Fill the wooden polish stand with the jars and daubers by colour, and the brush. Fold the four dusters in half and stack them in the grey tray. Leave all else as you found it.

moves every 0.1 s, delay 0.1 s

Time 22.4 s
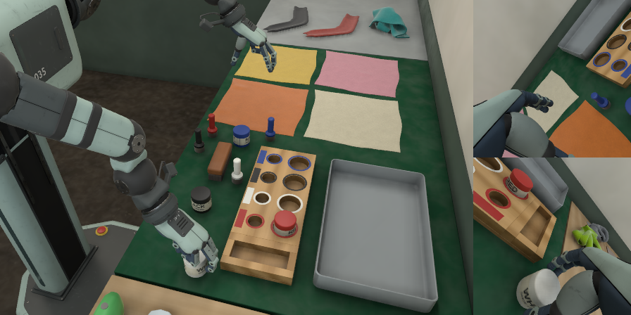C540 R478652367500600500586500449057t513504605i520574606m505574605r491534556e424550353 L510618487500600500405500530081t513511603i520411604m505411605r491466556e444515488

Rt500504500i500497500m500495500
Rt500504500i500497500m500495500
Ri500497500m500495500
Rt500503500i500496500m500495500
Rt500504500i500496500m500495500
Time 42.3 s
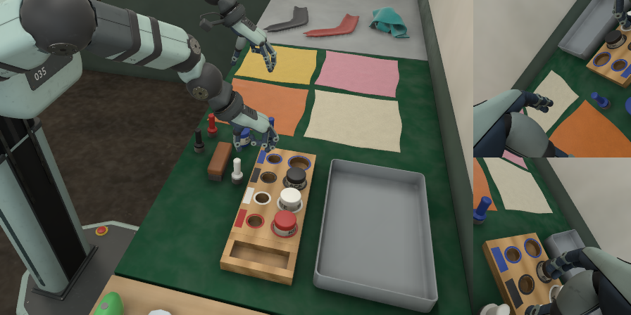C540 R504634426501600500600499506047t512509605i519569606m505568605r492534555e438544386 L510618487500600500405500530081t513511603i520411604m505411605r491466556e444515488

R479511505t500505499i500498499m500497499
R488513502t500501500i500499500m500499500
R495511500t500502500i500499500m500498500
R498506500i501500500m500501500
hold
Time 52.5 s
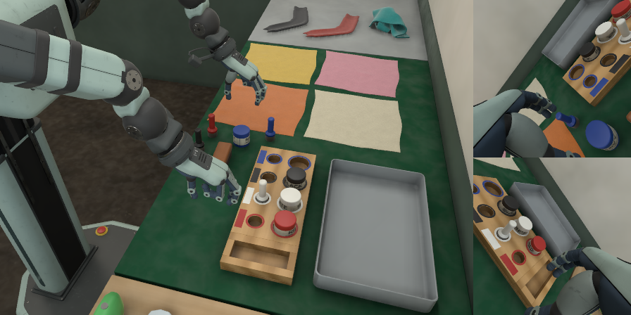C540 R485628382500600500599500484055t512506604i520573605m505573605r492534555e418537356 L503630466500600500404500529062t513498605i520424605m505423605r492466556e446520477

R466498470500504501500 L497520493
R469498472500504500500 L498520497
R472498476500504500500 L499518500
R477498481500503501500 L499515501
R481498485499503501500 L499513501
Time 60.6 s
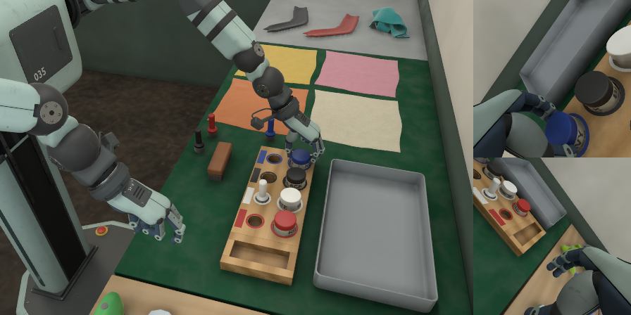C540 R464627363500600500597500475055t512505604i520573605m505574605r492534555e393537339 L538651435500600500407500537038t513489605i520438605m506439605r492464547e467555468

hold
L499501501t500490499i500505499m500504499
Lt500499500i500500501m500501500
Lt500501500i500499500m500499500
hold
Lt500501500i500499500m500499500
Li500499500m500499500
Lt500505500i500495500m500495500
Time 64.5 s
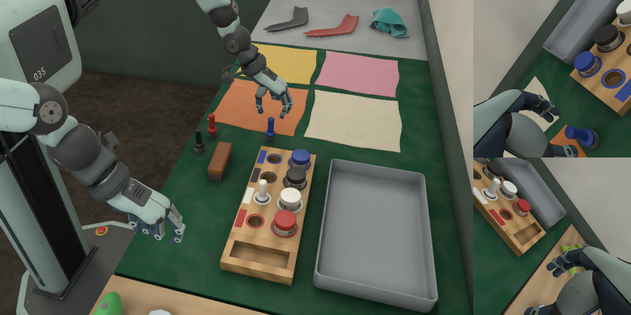C540 R464627363500600500597500475055t512505604i520573605m505574605r492534555e393538339 L522641467500600500404500529044t513489605i520433606m506432606r492466556e461533483

L499509500
L499511501
L499511501
L499511501
L500509500
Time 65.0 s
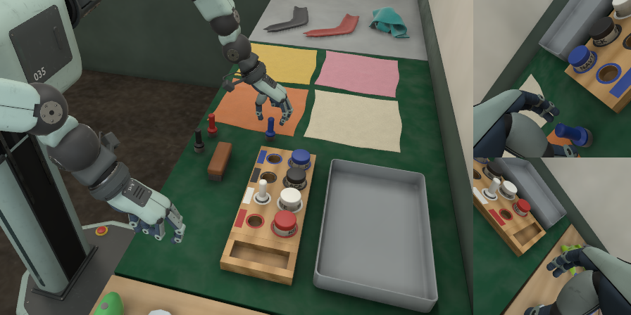C540 R464627363500600500597500475055t512505604i520573605m505574605r492534555e393538339 L522646467500600500404500529044t513489605i520433606m506432606r492466556e464537482

L500507501
L499504501
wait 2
L499500501
hold
Lt500498500i500502500m500502500
Lt500495500i500506500m500506500
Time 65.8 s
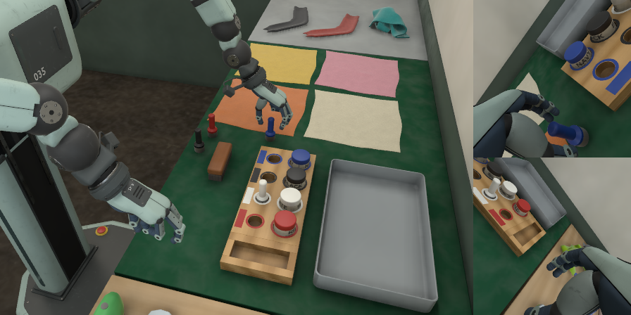C540 R464627363500600500597500475055t512505604i520573605m505574605r492534555e393538339 L522649467500600500404500529044t513489605i520433606m506432606r492466556e465539482

hold
Lt500495500i500506500m500506500
Lt500495500i500507500m500506500
Lt500495500i500507500m500506500
Lt500496500i500507500m500506500
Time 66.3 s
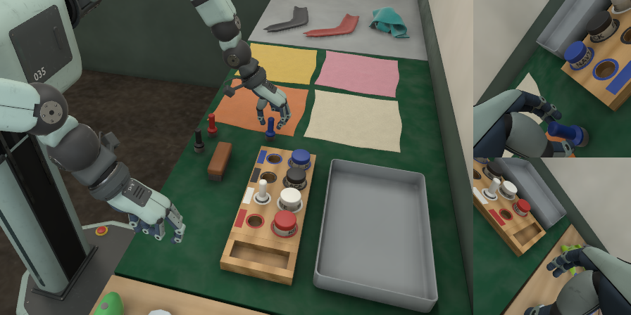C540 R464627363500600500597500475055t512505604i520573605m505574605r492534555e393538339 L522649467500600500404500529028t513482605i520442606m506441606r492466556e465539482

Lt500495500i500507500m500506500
Lt500495500i500507500m500506500
Lt500495500i500507500m500506500
Lt500495500i500507500m500506500
Lt500499500m500506500
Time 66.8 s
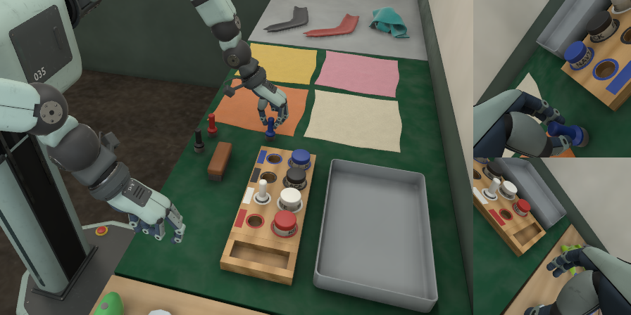C540 R464627363500600500597500475055t512505604i520573605m505574605r492534555e393538339 L522649467500600500404500529013t513476605i520451606m506450606r492466556e465539482

Li499502499m500506500
Lt500493498i499505498m499502498r500500499
Lt501486496i498506497m499503497r500500498
Lt501485496i499507498r500500497
Lm500504498
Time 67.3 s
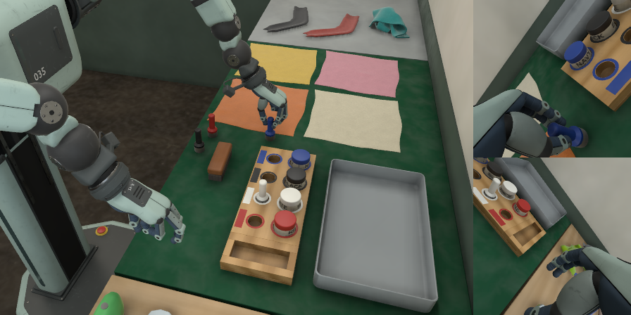C540 R464627363500600500597500475055t512505604i520573605m505574605r492534555e393538339 L522649467500600500404500529010t512476605i520453606m505453605r492466555e465539482

L499498501r500500498
L499494501i498508497m500505498r500500498
L499489501r500500498
L499482500r500500498
L499477498t503487496r500500498
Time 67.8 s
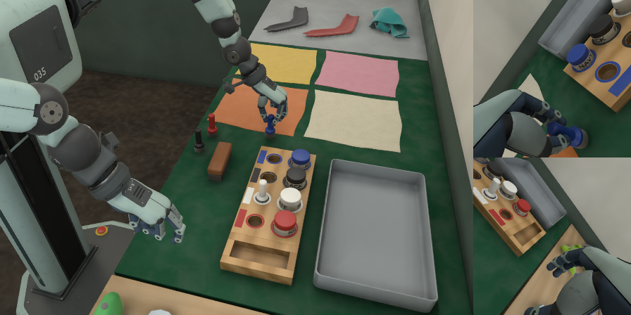C540 R464627363500600500597500475055t512505604i520573605m505574605r492534555e393538339 L522646467500600500404500529009t512475605i521454606m505452605r492466551e464538482

L500476488500501500500i497508497m500506497r500500498
L500480477500502501500
L501488466500503500500t502486496r500499498
L501496459500503500500i498509497
L501500460500503500500t502485496
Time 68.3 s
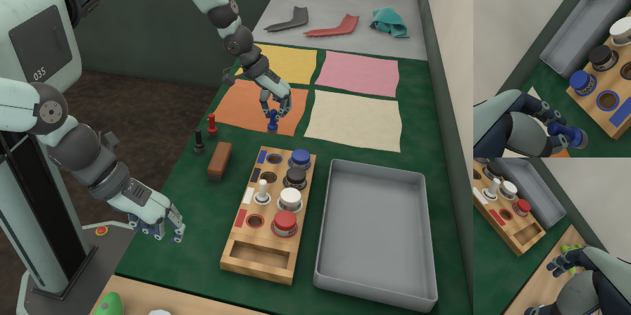C540 R464627363500600500597500475055t512505604i520573605m505574605r492534555e393538339 L522637455500600500405500532009t512475605i520453606m506452605r492466548e459532478

L501500465500503500500r500499499
L500502473500503500500
L499506479
L500508489499501500500
L500508496
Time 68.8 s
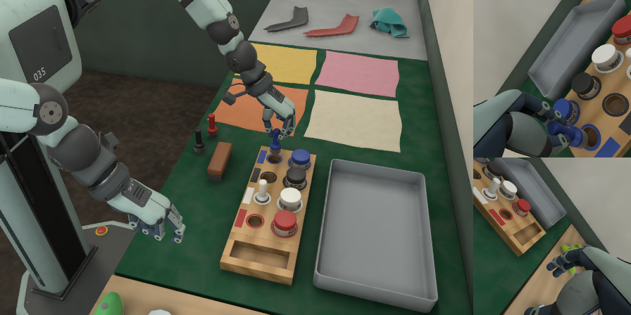C540 R464627363500600500597500475055t512505604i520573605m505574605r492534555e393537339 L523639439499600500407499536009t512475605i521454606m506452605r492465547e458537469

L499505500
L499501501500500499500
hold
Lt503485495i497509496r500499499
hold
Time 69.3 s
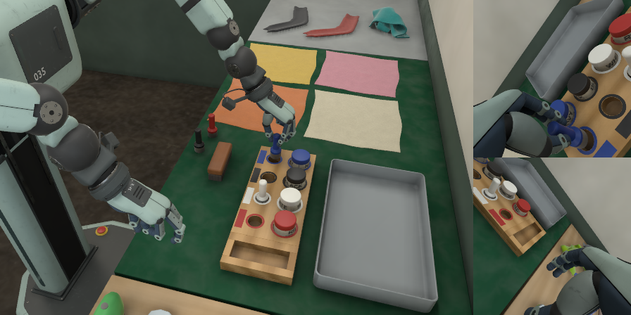C540 R464627363500600500597500475055t512505604i520573605m505574605r492534555e393538339 L523641439500600500407500536009t512475605i521454606m506452605r492464547e458538469

L499500502499500501500
L499501502498500501500
L499502503497500501500
L498504503
L498506502498500500500
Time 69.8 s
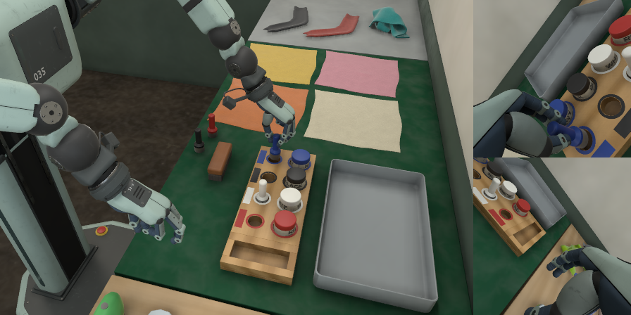C540 R464627363500600500597500475055t512505604i520573605m505574605r492534555e393538339 L523642439498600497407499536009t513475605i521453606m506452605r492464546e460539470

L499507501
L500507501
L500507501
L499507501
L499505501
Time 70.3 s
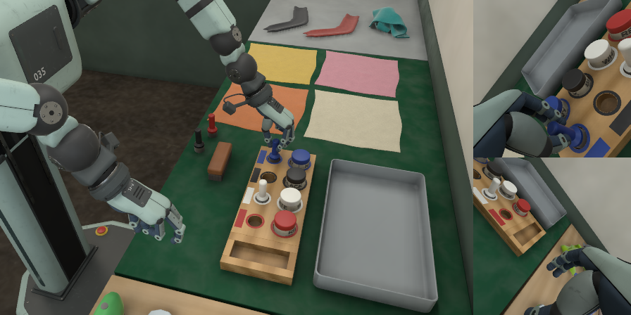C540 R464627363500600500597500475055t512505604i520573605m505574605r492534555e393538339 L523646439498600496407500536009t513475605i521453606m506452605r492464546e462542470

L499503501
L499502501
hold
hold
Lt503489497i498507497m499504498
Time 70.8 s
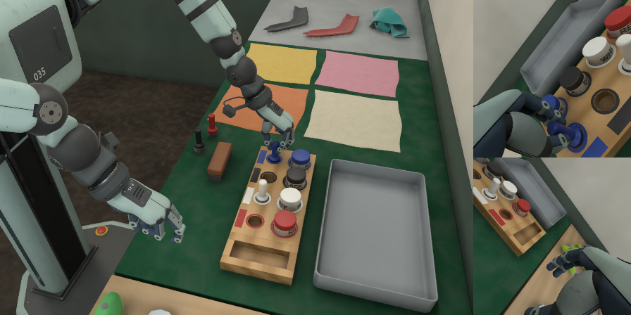C540 R464627363500600500597500475055t512505604i520573605m505574605r492534555e393538339 L522647439499600496407500536009t513475605i521453606m506452605r492464546e462542470

Lt501496499i499503499m500502499
Lt500501500i500499500m500499500
hold
Lt500501500i500499500m500499500
Li500499500m500499500
Lt500503500i500497500m500497500
Lt500506500i500492499m500491500r500501503
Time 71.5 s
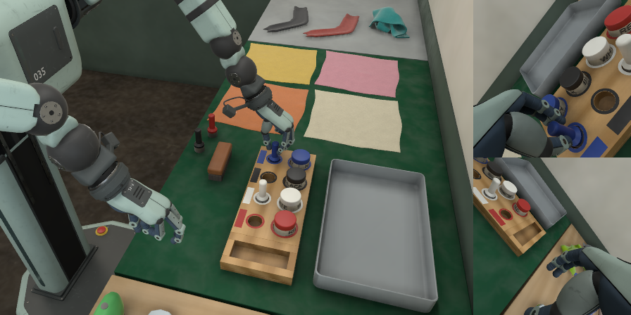C540 R464627363500600500597500475055t512505604i520573605m505574605r492534555e393538339 L522647439498600496407500536014t513477605i521451606m506451605r492464546e462543470

Lt500508500i499488499m500489500r500502505
Lt500508500i499488499m500489500r500502506
Lt500504500i499492500r500502505
Lt500501500r500501504
Lt500499500i500499500r500500503
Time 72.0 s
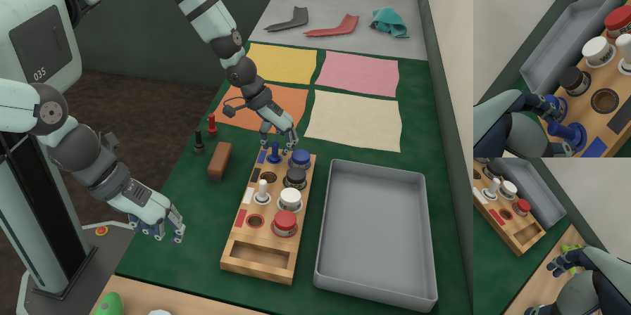C540 R464627363500600500597500475055t512505604i520573605m505574605r492534555e393538339 L522647439498600496407500536036t513486605i520437605m506437605r492466553e462543470

hold
Lt500499500
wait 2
L499494501
L499487501
L499479501
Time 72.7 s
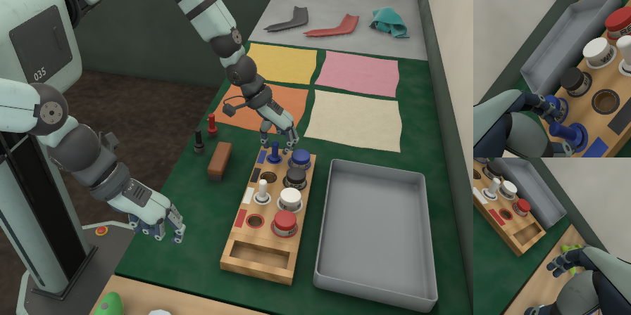C540 R464627363500600500597500475055t512505604i520573605m505574605r492534555e393538339 L522646439498600496407500536035t513484605i520437605m506437605r492466555e462542470

L497474502
L487474506500501500500e485479501
L475478510501502500500t500502500i500498500m499498500e481475501
L463486513501502500500t500505500i500495500m499495500
L456494516501503500500
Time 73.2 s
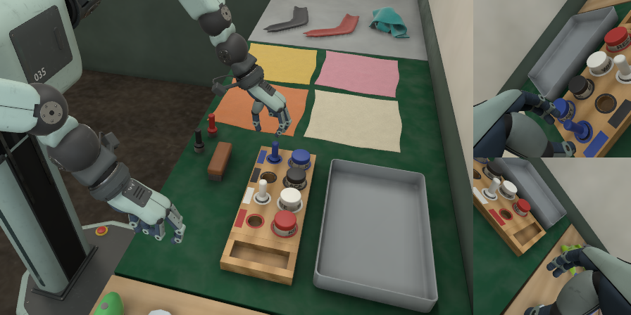C540 R464627363500600500597500475055t512505604i520573605m505574605r492534555e393538339 L515634442499600497407500538036t513485605i520436605m505436605r492466555e455531471

L453499518501503500500m500497500e489482512
L453500518501503500500e490484513
L454500517501503500500e488486507
L454500517501502500500e486488502
L456500515501502500500
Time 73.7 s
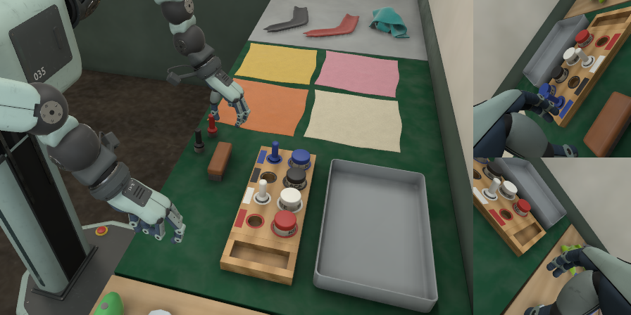C540 R464627363500600500597500475055t512505604i520573605m505574605r492534555e394537339 L491633451499600499409500542044t513489605i520432605m505432605r492466555e447521475

L461502514501502500500
L471507511501502500500
L481513508
L490515505
L496512502e513510500
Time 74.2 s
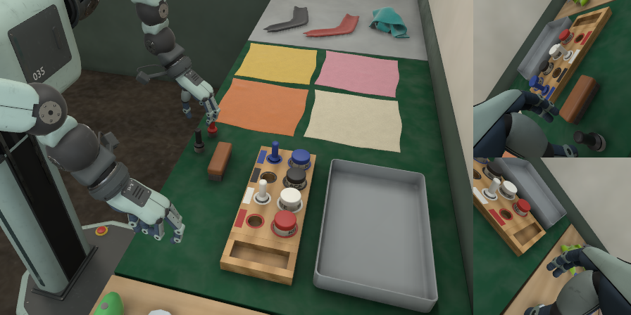C540 R464627363500600500597500475055t512505604i520573605m505574605r492534555e394538339 L476637456500600500411500545044t513489605i520432605m505432605r492466555e443519474

L498506501
L499502501
hold
hold
L500502501
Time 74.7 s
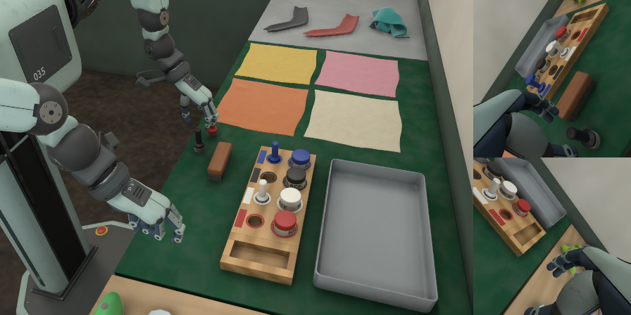C540 R464627363500600500597500475055t512505604i520573605m505574605r492534555e394538339 L475640456500600500411500545044t513489605i520432605m505432605r492466555e447522473

L500504501
L499507501
L499509501500500499500
L499511501e511512498
L499512501e514513502
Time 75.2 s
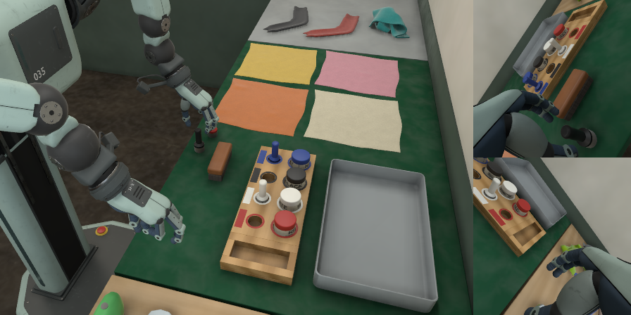C540 R464627363500600500597500475055t512505604i520573605m505574605r492534555e394538339 L475643456500600500411500545044t513489605i520432605m505432605r492466555e449525472

L499511501e514512503
L499509501e512510503
L499507501
L499505501
hold
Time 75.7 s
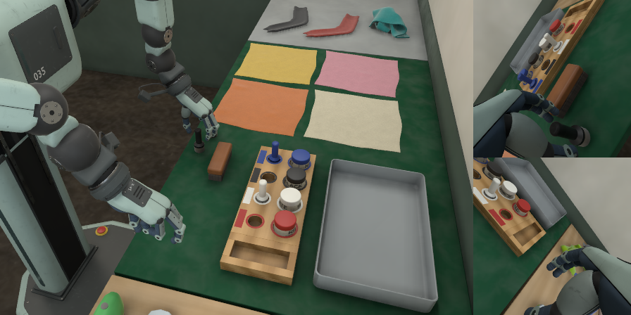C540 R464627363500600500597500475055t512505604i520573605m505574605r492534555e394537339 L475649456500600500411500545044t513489605i520432605m505432605r492466555e455531472

hold
hold
Lt500495500i500504500m500504500
Lt500494500i500505500m500505500
Lm500505500
Lt500495500i500505500m500505500
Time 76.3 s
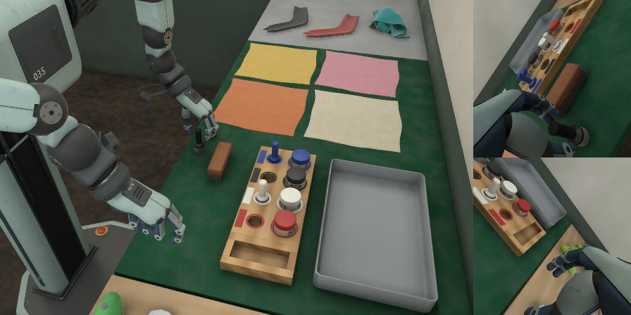C540 R464627363500600500597500475055t512505604i520573605m505574605r492534555e394537339 L475649456500600500411500545036t513485605i520436605m505436605r492466555e455531472

Lt500495500i500505500m500505500
Li500505500m500505500
Lt500495500i500505500m500505500
Lt500495500i500505500m500505500
Lt500495500i500505500m500505500
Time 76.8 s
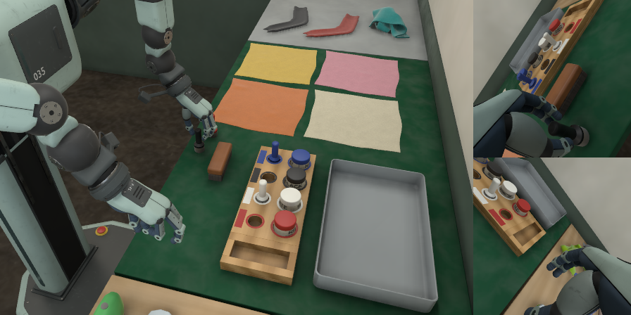C540 R464627363500600500597500475055t512505604i520573605m505574605r492534555e394537339 L475649456500600500411500545022t513478605i520444605m505444605r492466555e455531472

Lt500495500i500505500m500505500
Lt500495500i500505500m500505500
Lt499494500i500505500m500505500
Lt500499500i500502500m500505500
Lt500497499m500501500
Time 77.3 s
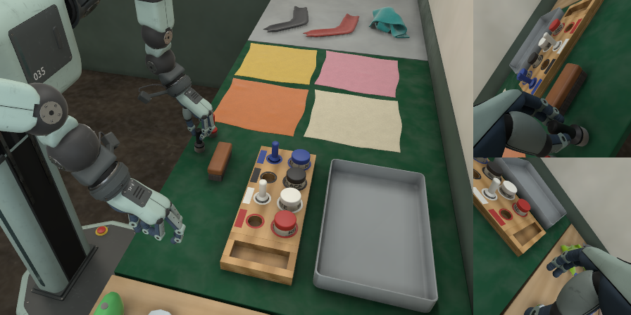C540 R464627363500600500597500475055t512505604i520573605m505574605r492534555e394537339 L475649456500600500411500545012t513474605i521449606m505450606r492466555e455531472

Lt501492498i499503499m500502499
Lt501490497m500502498r500500497
Li499504499
Li499505499m500503499
Lm500504499r500500498
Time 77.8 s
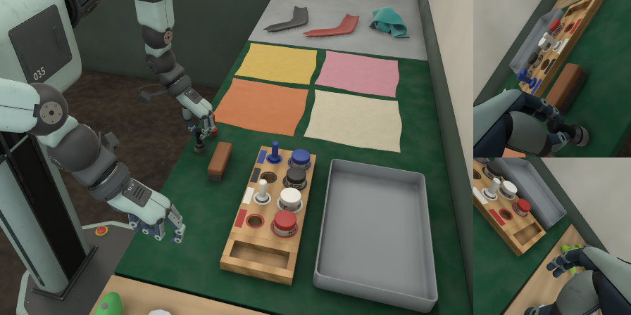C540 R464627363500600500597500475055t512505604i520573605m505574605r492534555e394537339 L475649456500600500411500545010t513472605i520449606m505450606r492466552e455531472

Lt500493498r500500498
hold
L499497501
L499492501r500499499
L499485501
L499479501
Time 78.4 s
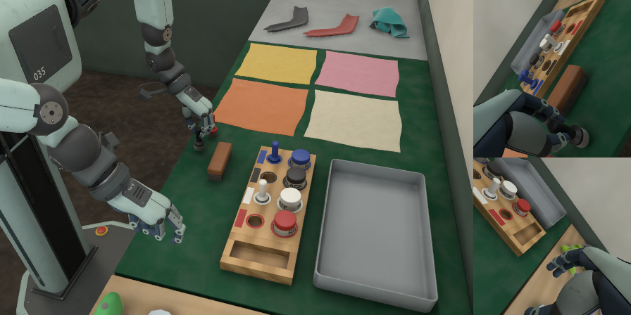C540 R464627363500600500597500475055t512505604i520573605m505574605r492534555e394537339 L475647456500600500411500545010t513473605i520449606m505451606r492465550e454529473

L502474498
L509472493
L518478486500501500500
L528488479
L535497475500501500500
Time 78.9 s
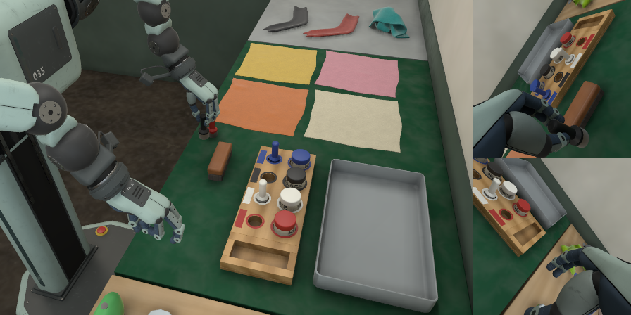C540 R464627363500600500597500475055t512505604i520573605m505574605r492534555e394537339 L480635452500600500411500546010t513473605i520449606m505451606r492465550e446519478

L537500473
L537500473
L536499473499501500500
L535498474
L535498474500501499500
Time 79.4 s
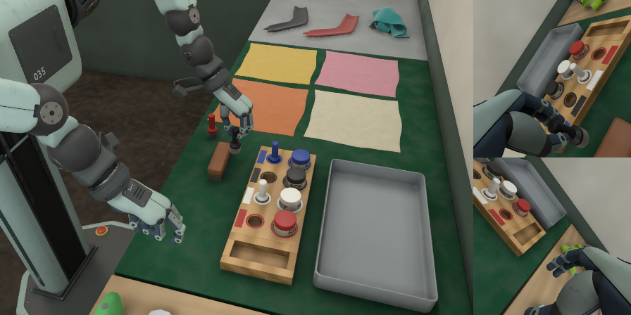C540 R464627363500600500597500475055t512505604i520573605m505574605r492534555e394537339 L500634436500600500412500547010t513473605i520449606m505451606r492465550e450525474

L534500475500501499500
L530501477
L524504483
L516510489
L509513494
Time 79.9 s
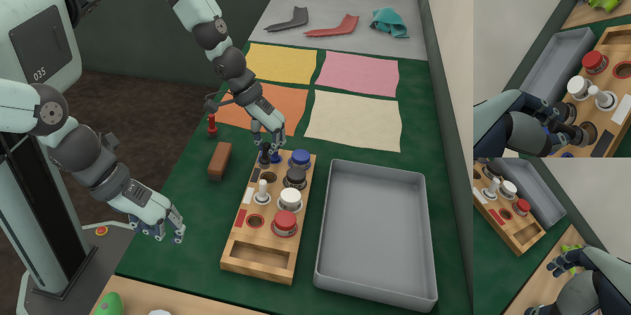C540 R464627363500600500597500475055t512505604i520573605m505574605r492534555e394537339 L516636424500600500412500548010t513473605i520449606m505451606r492465550e456535469

L503512498
L500508501
hold
Lt502493498i499505498r500500499
hold
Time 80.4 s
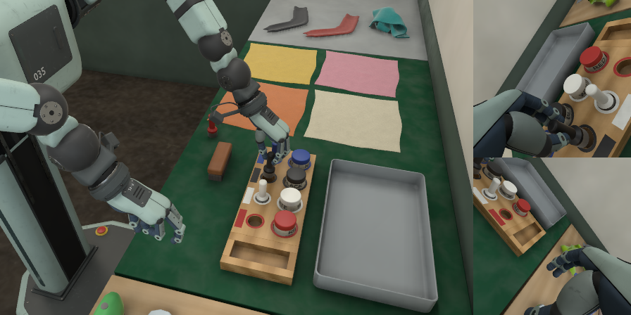C540 R464627363500600500597500475055t512505604i520573605m505574605r492534555e393537339 L517641423500600500412500548010t513473605i520449606m505451606r492465550e459540467

hold
L500500501499500500500
L500501502498500500500
L499502502497500499500
L498503502496501499500
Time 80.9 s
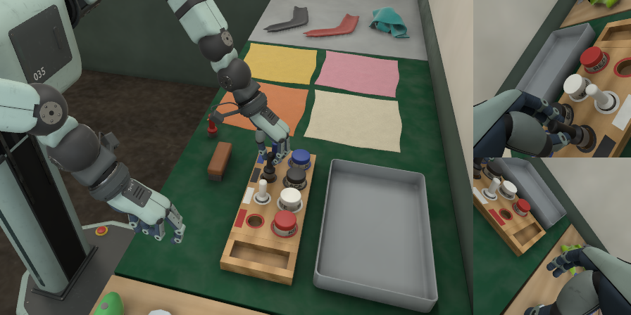C540 R464627363500600500597500475055t512505604i520573605m505574605r492534555e393537339 L518641423500600498412501548010t513473605i520449606m505451606r492465549e459540467

L498505502
L499507502
L500507501
L500507501
L499507501
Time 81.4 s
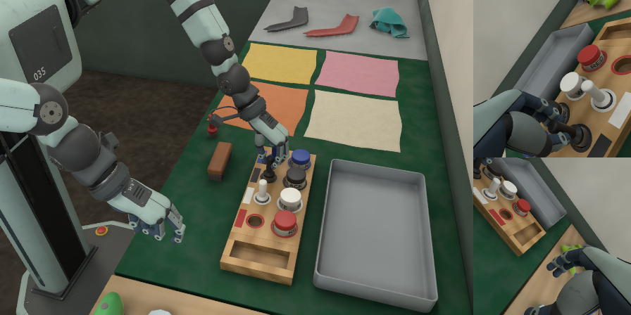C540 R464627363500600500597500475055t512505604i520573605m505574605r492534555e393537339 L518644423501600495413503549010t513473605i520449606m505451606r492465549e461542468

L499505501
L499503501
L499502501
Lt500492498
hold
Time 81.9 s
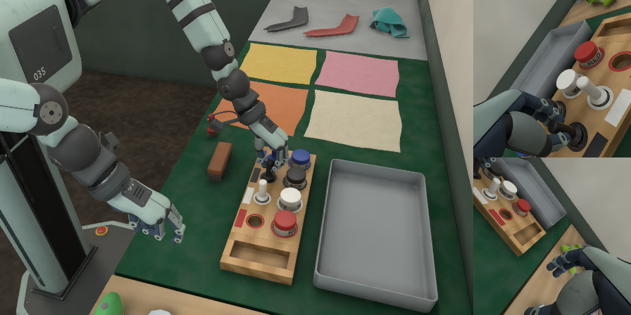C540 R464627363500600500597500475055t512505604i520573605m505574605r492534555e393537339 L517647423501600495413503549010t513473605i520449606m505451605r492465549e462544468

L500500502
hold
hold
L499500501
Lt500496499i500502499m500501499
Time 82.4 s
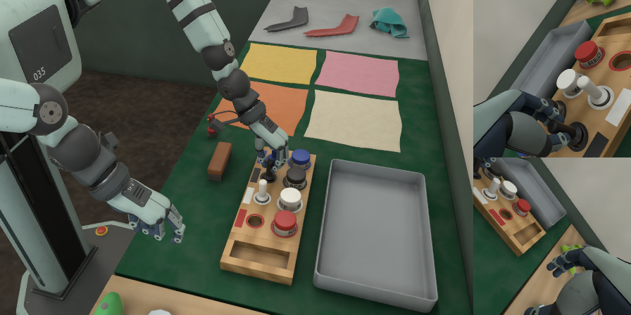C540 R464627363500600500597500475055t512505604i520573605m505574605r492534555e394537339 L518647423501600495413503549010t513473605i520449606m505451605r492465549e462544468

Lt501500500i500501500m500501500
Lt500501500i500499500m500499500
Lt500501500m500499500
Lt500501500i500499500m500498500
Lt500501500i500498500m500498500
Lt500505500i500495500m500495500
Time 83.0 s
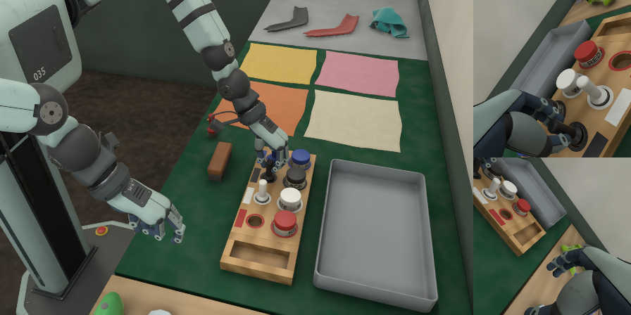C540 R464627363500600500597500475055t512505604i520573605m505574605r492534555e394537339 L518647423501600495413503549013t513475605i520448606m505450605r492465549e462545468

Lt500507500i500492500m500491500r500501503
Lt500509500i499491500m500489500r500501504
Lt499506500r500501505
Lr500500504
hold
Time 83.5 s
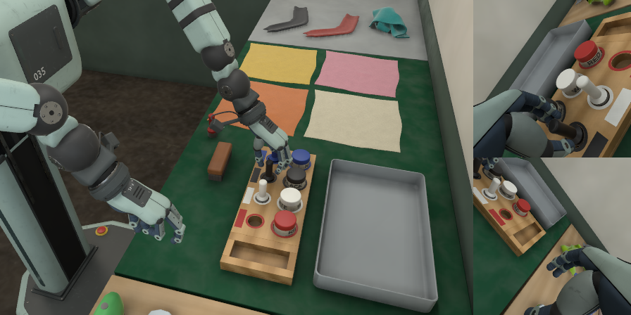C540 R464627363500600500597500475055t512505604i520573605m505574605r492534555e393537339 L517647423501600495413503549032t513483605i520438606m505439605r492466553e462545468

hold
hold
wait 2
L499494501
L499487501
L499479502
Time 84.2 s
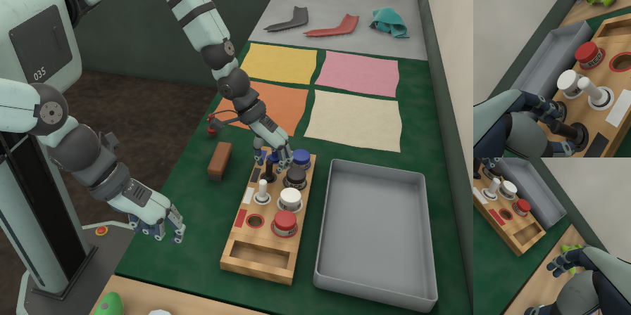C540 R464627363500600500597500475055t512505604i520573605m505574605r492534555e393537339 L517645423501600495413503549034t512484605i520437606m505437605r492466555e461543468

L498475504
L491475511500499500500
L484477521500498500500
L477486531501497500500t500503500i500497500m500496500
L472495537501497501500t500505500i500495500m500495500
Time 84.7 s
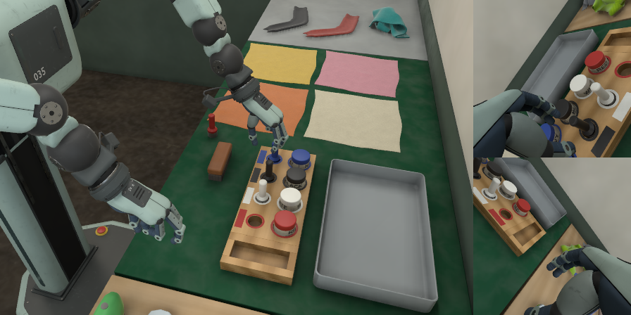C540 R464627363500600500597500475055t512505604i520573605m505574605r492534555e393537339 L513634429502600496412503547035t512484605i520437606m505437605r492466555e457533472

L471499540501497501500
L471500540501497501500
L471500540501497500500
L470500540501497500500
L470499540501497501500
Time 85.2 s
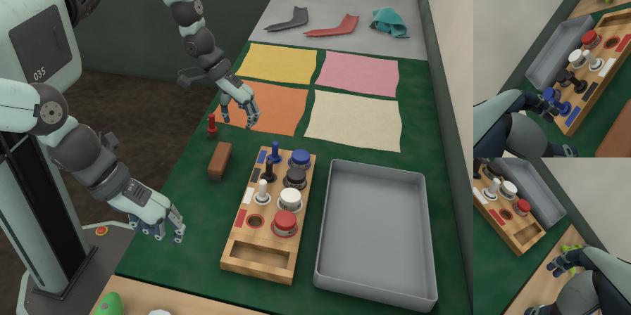C540 R464627363500600500597500475055t512505604i520573605m505574605r492534555e394537339 L498634450501600498409502542044t512489605i520433606m505432606r492466555e452523481

L471500539501497501500
L473501536501498501500
L476502532501498501500
L482507524501498500500
L488513517501499500500
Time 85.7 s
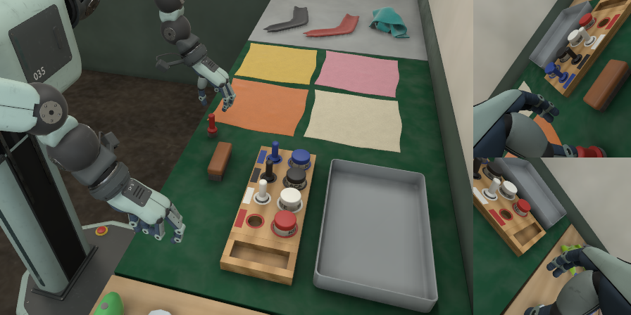C540 R464627363500600500597500475055t512505604i520573605m505574605r492534555e394537339 L485634468500600499407501537044t512489605i520432606m505432606r492466555e450518492

L494515509
L497512503
L499506501
hold
hold
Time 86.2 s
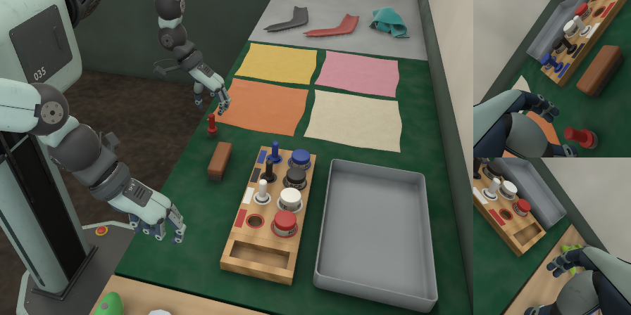C540 R465627363500600500597500475055t512505604i520573605m505574605r492534555e394537339 L483640472500600500407500537044t512489605i520432606m505432606r492466555e455523494

L499502501
L500505501
L500507501
L500509501
L500511501
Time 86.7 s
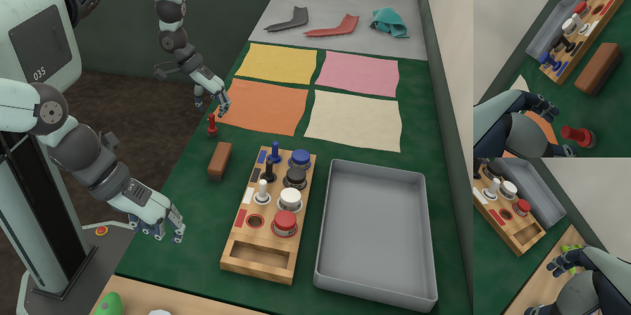C540 R464627363500600500597500475055t512505604i520573605m505574605r492534555e394537339 L483642472500600500407500537044t512489605i520432606m505432606r492466555e457524493

L500512501
L500511501
L500509501
L499507501
L499504501
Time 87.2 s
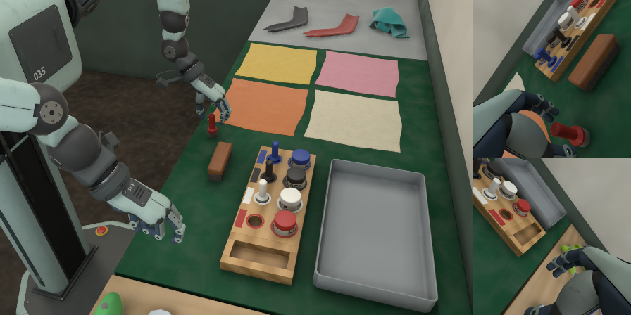C540 R464627363500600500597500475055t512505604i520573605m505574605r492534555e394537339 L483648472500600500407500537044t512489605i520432606m505432606r492466555e461530493

L500502501
hold
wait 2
Lt500496500i500504500m500504500
Lt500494500i500505500m500505500
Li500505500m500505500
